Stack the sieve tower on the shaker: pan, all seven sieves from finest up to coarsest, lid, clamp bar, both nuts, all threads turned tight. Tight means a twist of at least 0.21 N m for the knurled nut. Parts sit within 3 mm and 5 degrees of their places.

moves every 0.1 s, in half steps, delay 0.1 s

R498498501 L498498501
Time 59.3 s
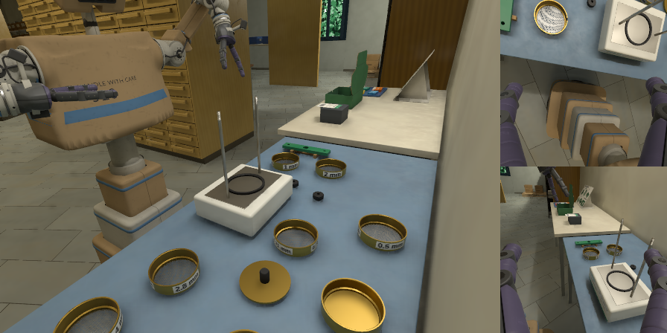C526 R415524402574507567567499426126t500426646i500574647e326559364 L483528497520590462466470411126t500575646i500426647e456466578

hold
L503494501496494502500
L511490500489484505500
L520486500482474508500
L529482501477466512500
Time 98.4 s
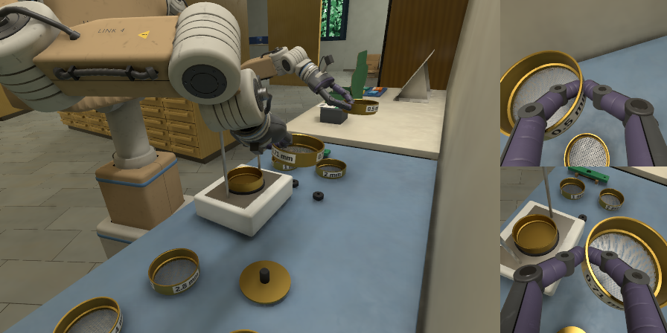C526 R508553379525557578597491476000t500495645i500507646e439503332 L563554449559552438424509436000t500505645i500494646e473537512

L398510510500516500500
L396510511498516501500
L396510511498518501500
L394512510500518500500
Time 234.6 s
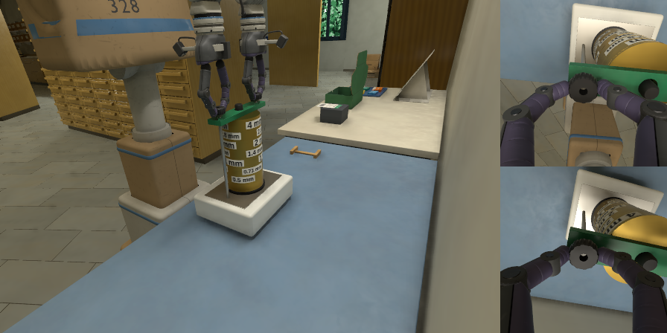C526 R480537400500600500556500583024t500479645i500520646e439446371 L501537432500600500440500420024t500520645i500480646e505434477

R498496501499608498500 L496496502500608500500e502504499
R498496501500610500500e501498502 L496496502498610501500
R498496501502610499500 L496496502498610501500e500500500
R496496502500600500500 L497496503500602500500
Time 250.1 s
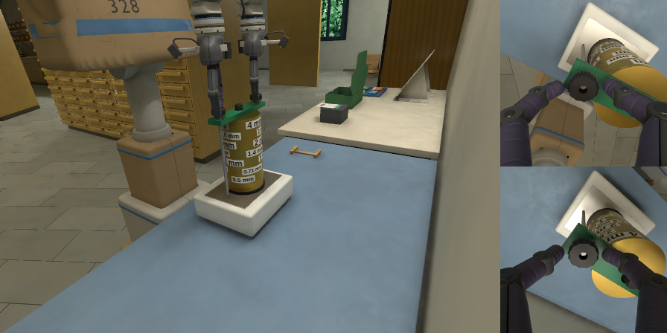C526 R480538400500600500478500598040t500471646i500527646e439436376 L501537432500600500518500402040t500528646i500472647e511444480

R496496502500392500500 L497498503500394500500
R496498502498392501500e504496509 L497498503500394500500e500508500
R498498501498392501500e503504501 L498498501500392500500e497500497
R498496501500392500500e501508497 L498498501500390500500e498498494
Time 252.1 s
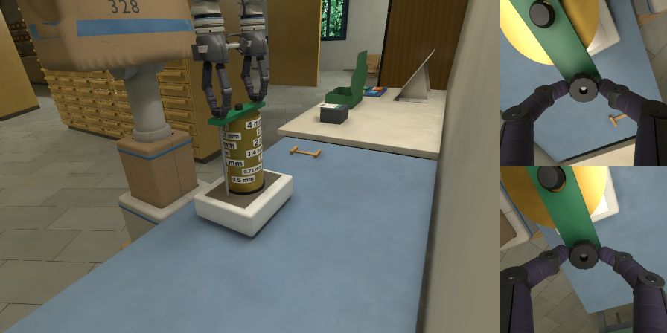C526 R480537400501600500554500416029t500477646i500522647e439433379 L501537432500600500451500587028t500523646i500478647e512446480

R496498502500588500500t500531485i500459476 L496498502500588500500t500474488i500538479e491480495
R496498500500606500500 L496498502500604500500t500472486i500540477
R496496500500610500500i500459477 L496496502500608500500t500471486i500541477
R494496500500610500500 L496496502499608498500
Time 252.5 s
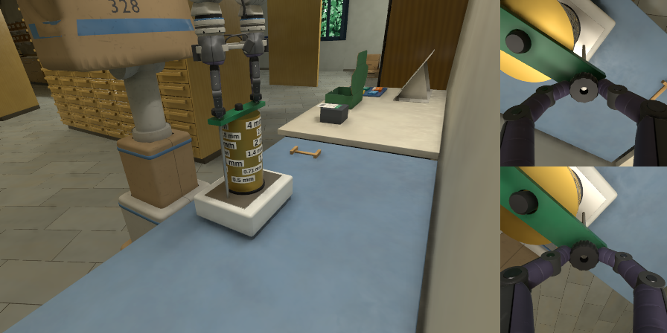C526 R480538400500600500492500400024t500480646i500521646e439437376 L501538432500600500513500599024t500521645i500480646e510442479

R494496502500610500500 L496496502499610498500
R494496502500610500500 L498496501500610500500
R494496502500612500500 L498496501500610500500
R495496504500612500500e501520493 L496496502500610500500
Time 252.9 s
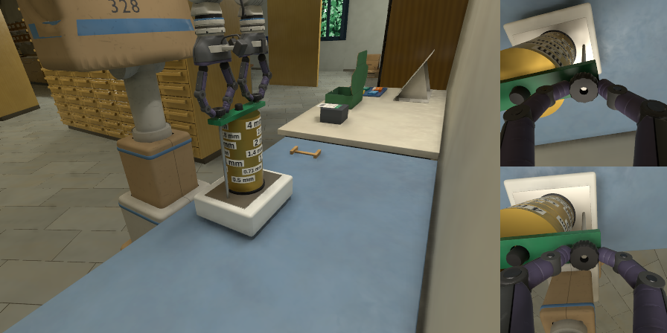C526 R480538399500600500421500439024t500480645i500521646e439443373 L501538432500600500582500557024t500521645i500480646e508438479

R495496504500610500500 L496496502500610500500
R496496506502610499500 L496496502500610500500
R496496506502612499500e503518497 L498496501500610500500
R496496506500612500500e503502503 L496496502500610500500e493496494
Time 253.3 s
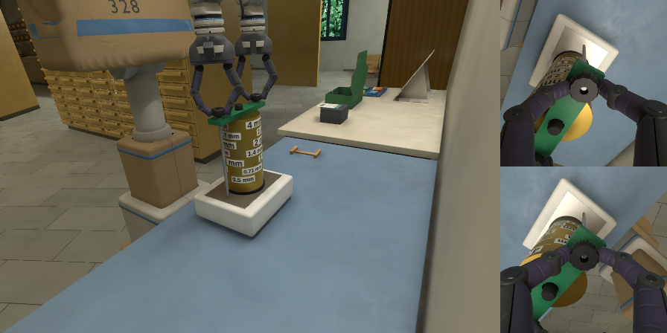C526 R480538399500600500402500517024t500480645i500521646e439446371 L501538432500600501598500478024t500521645i500480646e505434477

R499496507500610500500e502500506 L496496502497610499500e502506499
R499496507502608499500e502502504 L496496502498608501500e502504499
R500496506501610497500e501502502 L496496502500610500500e498504496
R500496504499610498500e502498506 L496496500500608500500e499504498
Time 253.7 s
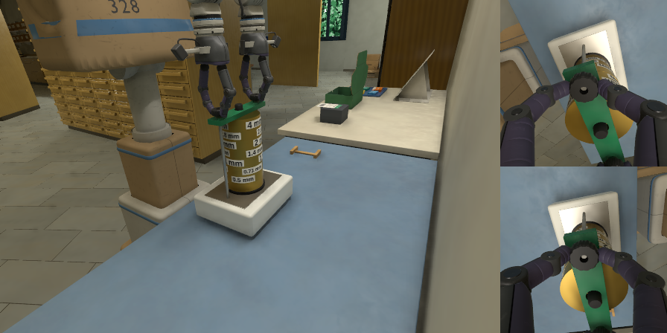C526 R479538399500600500447500585024t500480645i500521646e439446371 L501538432500600500549500413024t500521645i500480646e505434477

R500496504500610500500 L496496502498610501500e499502498
R502496504502610499500e503502503 L496496502498610501500e501504497
R502496504501610497500 L496496502500608500500e501506497
R502496504499612498500e502500504 L496496502500610500500
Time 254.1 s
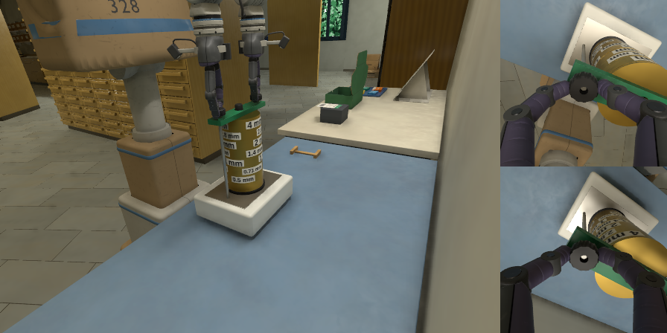C526 R479538399500600500526500596024t500480645i500521646e439447371 L501538432500600500469500405024t500521645i500480646e505434477

R503496501500612500500e502498506 L496496502500610500500e499502498
R503496501499610498500e502498504 L496496502500610500500
R502496499499610498500e500502500 L496496502500608500500e502502499
R500496500501610497500e500500500 L496496502500610500500
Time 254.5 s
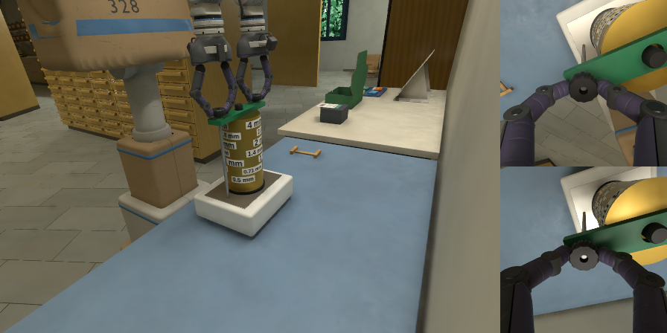C526 R479538400500600500589500546024t500480646i500521646e439447371 L501538432500600500409501459024t500520645i500480646e504434477

R499496498501604497500 L496496502501602502500
R499496498500566500500 L496496502500564500500
hold
hold
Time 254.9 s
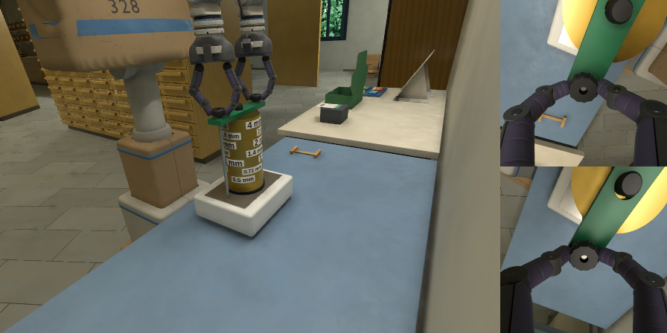C526 R480538400500600500599500488024t500480646i500521646e439448371 L501538432501600500402501518024t500520645i500480646e503432476

R499496498499502498500
hold
hold
R499496498500498500500t500522490i500468484 Lt500479491i500533484
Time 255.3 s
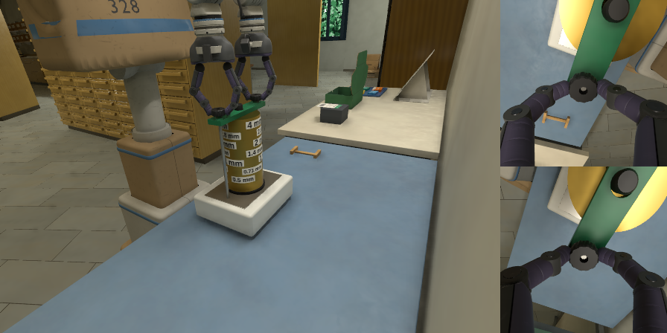C526 R480538400500600500599500487024t500480646i500521646e439448371 L501538432501600500402501518024t500520645i500480646e503432476

Rt500508497i500488496 Lt500492497i500512496
R497496499499498498500t500499500i500501500 L496496502500498500500t500501500i500499500
R497496499499490498500t500497500i500503500 L496496502500490500500t500503500i500497500
R497496499500452500500t500496500i500505500 L498496501500452500500t500505500i500496500
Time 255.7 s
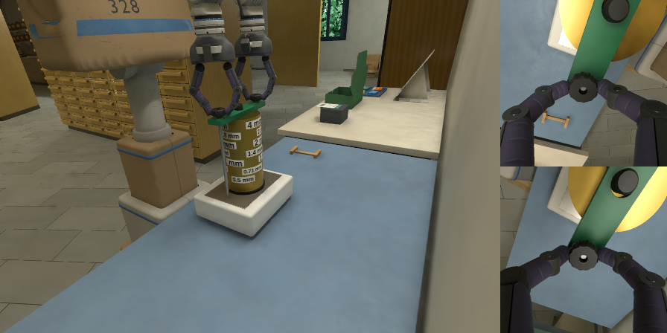C526 R480538400501600500599500489028t500478646i500522646e439448370 L501538432501600500401500516028t500522645i500478647e503432476

R497498499498412501500t500494500i500506500e504480514 L498498501500412500500t500507500i500494500
R498498501498396501500i500504500 L499498503500396500500t500505501
R499496503500392500500t500497500 L500498504500392500500i500497500
R497496503500390500500 L497498503500388500500
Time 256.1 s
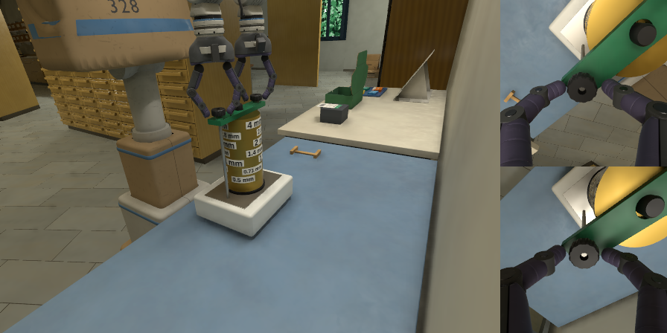C526 R480538399500600500586500551040t500472646i500528646e439443372 L501537432500600500411500454040t500528646i500472647e507436478

R498496501500388500500e499474513 L498498501500388500500
R496498502500392500500 L496498502500392500500
R498496501500394500500 L496498502499394498500
R498496501500390500500 L498496501500390500500
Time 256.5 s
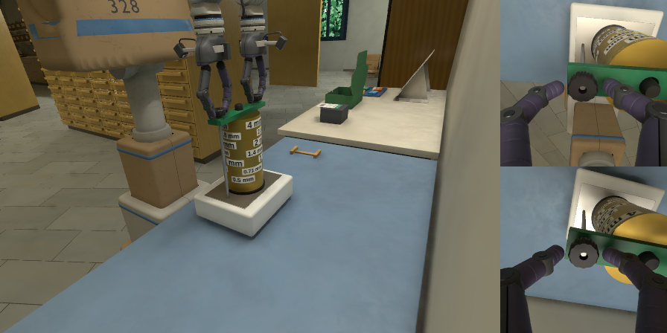C526 R480538400500600500521500598040t500471646i500528646e439438375 L501538432500600500475500403041t500529646i500472647e510442479

R496498502500388500500e502478521 L498496501500388500500
R496498502500390500500e503484516 L499498503502390499500
R498496501500390500500e501494508 L497498503502390499500
R498496501500390500500e503504501 L496498502500390500500e499506498
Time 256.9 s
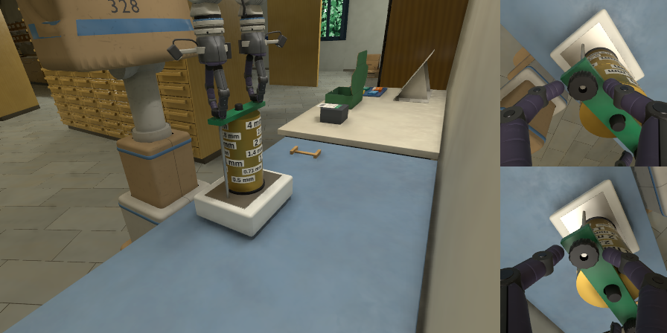C526 R480538400500600500441500581040t500471646i500528646e439435378 L501537432500600500555500417041t500529646i500472647e512447480

R498498501499390498500 L496498502500392500500
R496498502499392498500e502502504 L498498501500392500500e498500494
R496496502498390501500e503506501 L499498503500390500500
R498496501498392501500e503506501 L496496502500392500500e497500497
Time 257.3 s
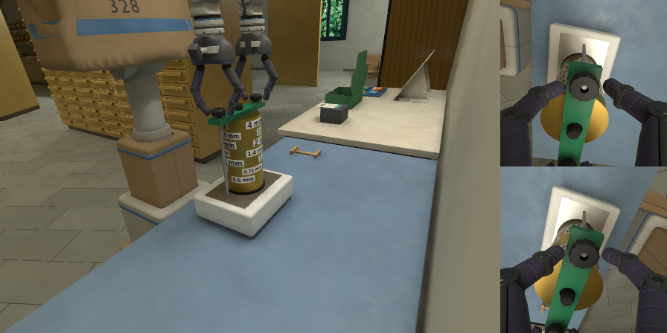C526 R480538400500600500401500510040t500471646i500528646e439434378 L501538432500600500599500485041t500529646i500472647e512447480

R498498501500392500500e503504501 L496498502500390500500e497498497
R498498501500392500500e502504499 L499498503500392500500e497498497
R498498501500390500500 L499498503500390500500
R496498502500390500500e501502502 L496498502500390500500e499502498
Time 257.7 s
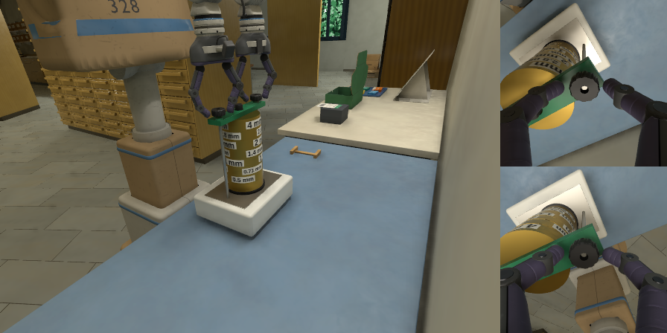C526 R480538400500600500425500433040t500471646i500528646e439434379 L501538432500600500578500563041t500529646i500472647e512447480

R496496502500392500500e500508494 L497498503500392500500e497494497
R496496502500390500500 L498496501500390500500e499500498
R498498501500390500500t500504500i500496500e503502501 L498496501500390500500t500494500i500505500e502506499
R499498503500390500500 L496498502500390500500e503506501
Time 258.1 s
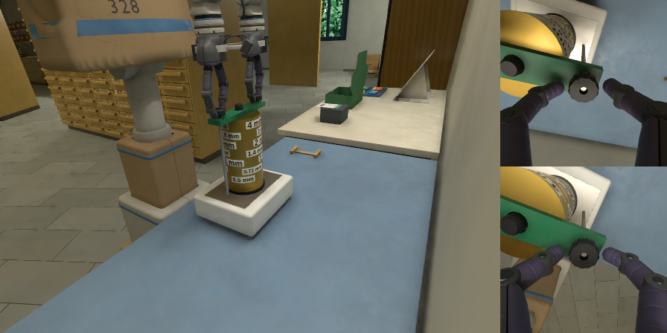C526 R480537400500600500499500400040t500471646i500528646e439434379 L501537432500600500505500600041t500529646i500472647e512446480

R498498501500400500500t500505500i500496500 L497498503500398500500t500494500i500505500e500502500
R498496501499436498500t500504500i500496500 L499496503500436500500t500494500i500505500
Rt500504500i500496500 Lt500499500i500505500
Rt500505500i500496500 Lt500498500i500501500
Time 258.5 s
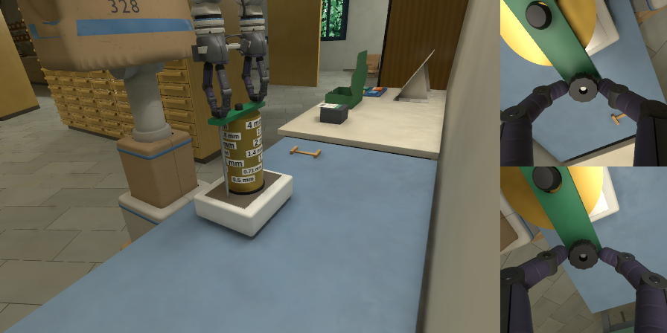C526 R480538400501600500555500416030t500477646i500523646e439432380 L501537432500600500449500586029t500522647i500477647e512447480

R497498499500510500500t500504499i500494498 L497498499500510500500t500487495i500517494
R496498500500546500500t500515494i500477491 L496498502500546500500t500476489i500531485
R496498500500584500500t500526488i500464481 L496498502500582500500t500469484i500541476e491482495
R498498501500602500500t500529486i500460478 L498496501500600500500
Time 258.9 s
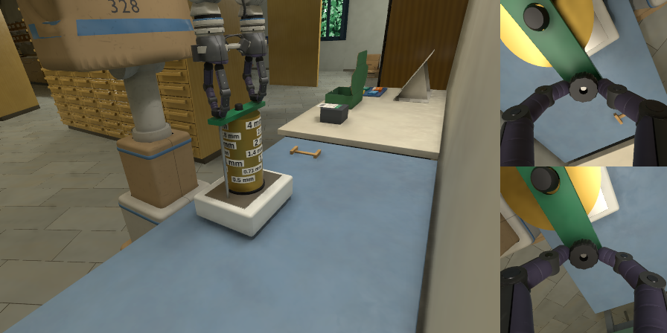C526 R480538400501600500534500406026t500479646i500521646e439434379 L501538432500600500471500596025t500520646i500479646e511445480

R496496502500606500500t500529486i500460478 L497496499500602500500
R496496502502604499500 L496496500498600501500
R496496502502604499500 L496496500498602501500i500540478
R496496502500602500500 L496496500500600500500
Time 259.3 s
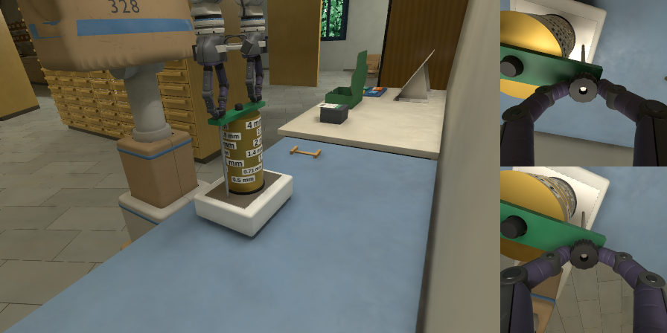C526 R480538399500600500457501410024t500480645i500521646e439439375 L501538432500600500545500589024t500520645i500479646e510441479

R496498502500606500500 L496496500499604498500
R496496502500604500500 L496496500500602500500
R497496503500602500500 L496496500500600500500e484478492
R497498503500602500500 L496496500500600500500
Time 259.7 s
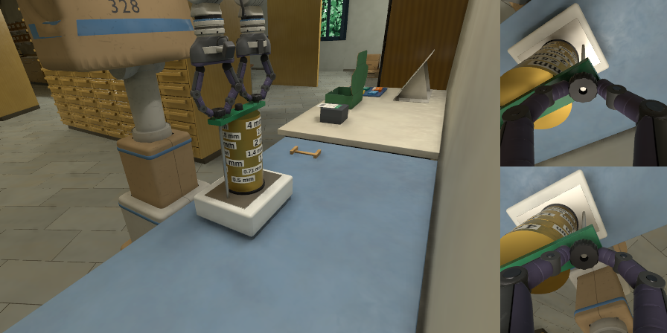C526 R480538399500600500405500468024t500480645i500521646e439444372 L501538432500600500595500532024t500520645i500479646e507437478

R497496503499604498500 L496496500500602500500
R497496503499602498500e502506499 L496496502498600501500e495494498
R497498503500606500500 L496496502498604501500e499500498
R497496503502604499500e502500504 L496496502500602500500e499502498
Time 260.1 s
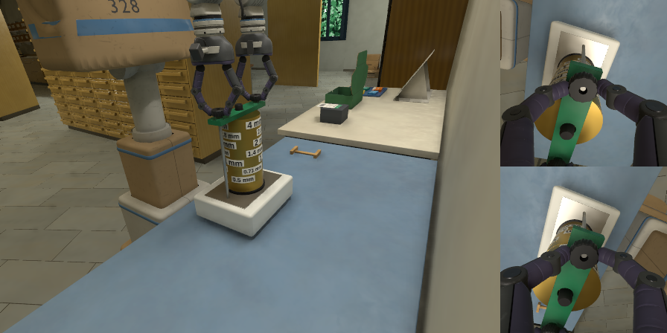C526 R480538399500600500410501545024t500480645i500521646e439447371 L501538432500600500590500457024t500520645i500479646e505434477

R497496503502604499500 L494496502500602500500e498504496
R497496503500602500500e502500504 L494496502500600500500e501506497
R499496503500604500500 L496496502500602500500
R499496503499606498500e502498506 L496496502500602500500e499502498
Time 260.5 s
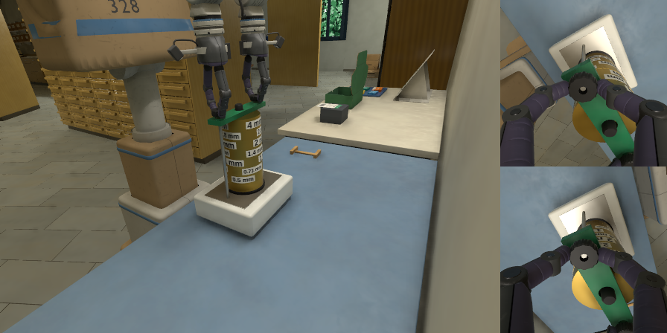C526 R480538399500600500469500595024t500480645i500521646e439447371 L501538432500600500534500406024t500520645i500479646e504434477

R499496503499604498500 L496496502500600500500e504508500
R499496503500604500500e502498504 L497496503498602501500
R499496503502596499500 L497496503498594501500e503504501
R499496503500560500500 L497496503500558500500
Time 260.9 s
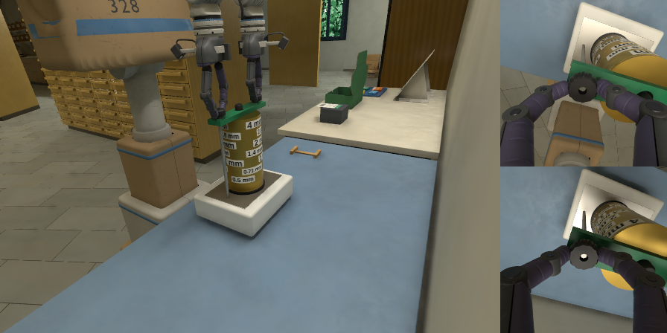C526 R480538399500600500545500589024t500480645i500520646e439447371 L501538432500600500459500409024t500520645i500479646e505434477

R499496503500520500500 L497496503500520500500
hold
hold
Rt500515494i500478491 Lt500485494i500523491
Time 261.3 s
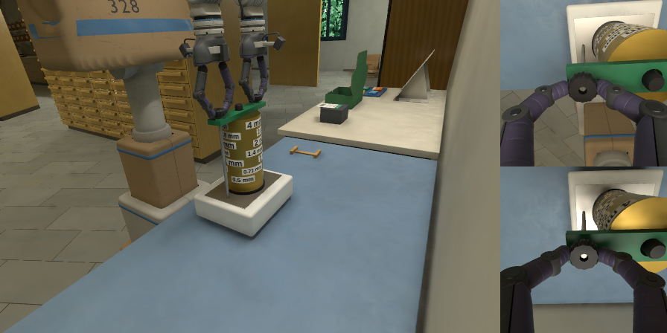C526 R480538399500600500560500580024t500480645i500520646e439448371 L501538432500600500444500417024t500520645i500479646e505434477

Rt500499500i500499500 L497496503500498500500t500501500i500501500
R499496503500498500500t500498500i500502500 Lt500502500i500498500
R498498501500490500500t500497500i500504500 L496496502500492500500t500504500i500496500
R498498501500456500500t500496500i500506500 L498496501500456500500t500506500i500495500
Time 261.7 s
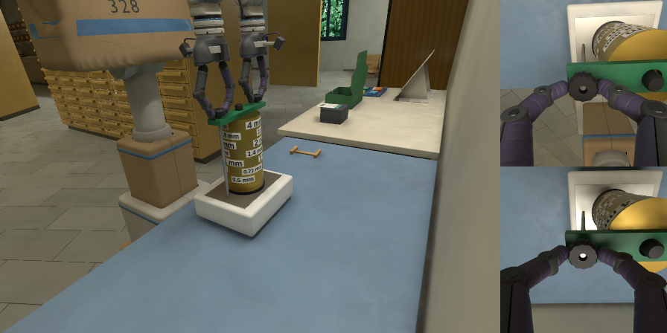C526 R480538400500600500557500582030t500476646i500523646e439447371 L501538432500600500447500415030t500523646i500476646e505435477

R498498501500420500500t500495500i500506500e503482512 L499498503500418500500t500506500i500495500
R498498501498402501500i500504500 L499498503500402500500
R498496501499398498500t500498500 L499498503500400500500i500499500
R496496502500398500500 L498498501500400500500
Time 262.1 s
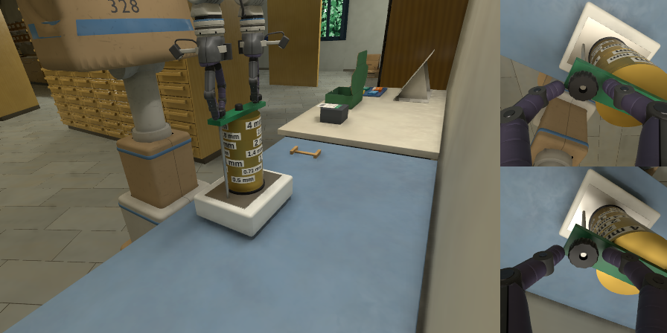C526 R480538400501600500492500600040t500471646i500528646e439443372 L501538432499600500513500401041t500529646i500472646e508439479

R496498502500400500500t500505500i500496500 L498498501499402498500t500496500i500505500
R496498502500398500500e503480516 L496496502502400499500
R498496501500408500500 L496498502500408500500t500496500i500505500
R498496501500442500500t500505500i500496501 L496498502500442500500t500496500i500505500
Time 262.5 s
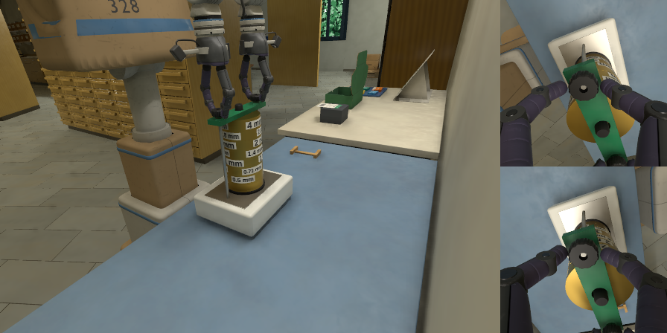C526 R480538399500600500427500568032t500476646i500525646e439438375 L501538432500600500576500435032t500525646i500476646e511444480

Ri500496501 L499498503t500496500i500505500
Rt500505500 Lt500496500i500505500
R496498502500512500500t500505498i500492497 L498498501500508500500t500495499i500508498
R496498502500550500500t500516494i500476490 L496498502500542500500t500484494i500524490
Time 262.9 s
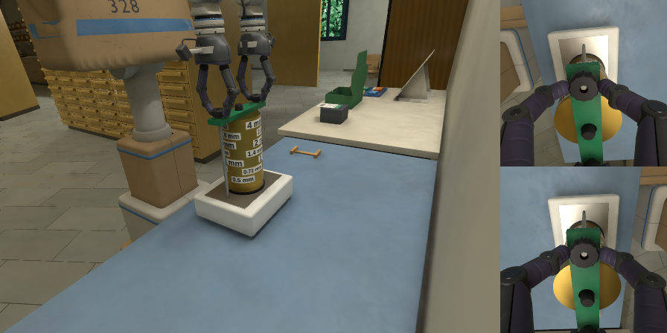C526 R480538400500600500424500565028t500478646i500523647e439438375 L501538432500600500580500439028t500522646i500478647e511444480

R496498502500580500500t500526487i500462480 L497498503500578500500t500474488i500538479
R496498500500558500500t500527487 L498496501500592500500t500472486i500540476
R496498500500524500500t500528486i500463480 L498496501499596498500t500471486i500541476
Rt500528486i500461479 L498496501499596498500
